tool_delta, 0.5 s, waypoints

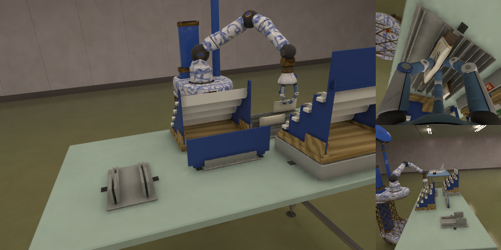R 494 403 1289, 2 100 -7, 26 -7 -96, 21, tips 0 -20 147, 16 9 147, -16 9 147. Base. Camera 492, -2 36 93, 100 7 0

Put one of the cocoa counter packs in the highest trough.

R490509403500500500498t500501500i499499500m501499500
